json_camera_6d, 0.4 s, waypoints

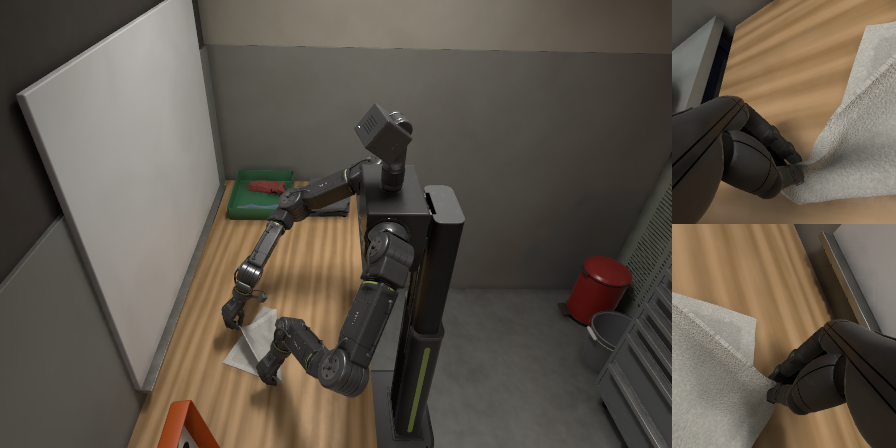R -332 346 1520, 8 75 65, -78 46 -44, 0, tips 12 32 105, 18 43 106, 3 46 107, -11 39 102, -24 40 92. L -202 472 1391, 9 75 65, 83 -42 36, 0, tips 12 -27 105, 18 -40 105, 3 -39 106, -11 -38 102, -23 -40 92. Base. Camera 1254, 2 -81 -59
{"right": {"position": [-0.332, 0.346, 1.520], "rotation": [0.626, 0.473, -0.620, -0.776, 0.457, -0.435], "gripper": 0.000, "thumb": [0.012, 0.032, 0.105], "index": [0.018, 0.043, 0.106], "middle": [0.003, 0.046, 0.107], "ring": [-0.011, 0.039, 0.102], "little": [-0.024, 0.040, 0.092]}, "left": {"position": [-0.202, 0.472, 1.391], "rotation": [-0.545, -0.508, 0.667, 0.833, -0.416, 0.364], "gripper": 0.000, "thumb": [0.012, -0.027, 0.105], "index": [0.018, -0.040, 0.105], "middle": [0.003, -0.039, 0.106], "ring": [-0.011, -0.038, 0.102], "little": [-0.023, -0.040, 0.092]}, "base": [0.000, 0.000, 0.000]}

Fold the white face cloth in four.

{"right": {"position": [-0.298, 0.306, 1.516], "rotation": [0.544, 0.511, -0.666, -0.837, 0.386, -0.388], "gripper": 0.000, "thumb": [0.019, 0.072, 0.079], "index": [0.015, 0.019, 0.092], "middle": [0.004, 0.030, 0.098], "ring": [-0.010, 0.039, 0.102], "little": [-0.023, 0.041, 0.092]}, "left": {"position": [-0.192, 0.447, 1.381], "rotation": [-0.417, -0.550, 0.724, 0.906, -0.315, 0.282], "gripper": 0.000, "thumb": [0.018, -0.067, 0.081], "index": [0.014, -0.018, 0.092], "middle": [0.005, -0.027, 0.098], "ring": [-0.011, -0.038, 0.102], "little": [-0.023, -0.040, 0.092]}, "base": [0.000, 0.000, 0.000]}
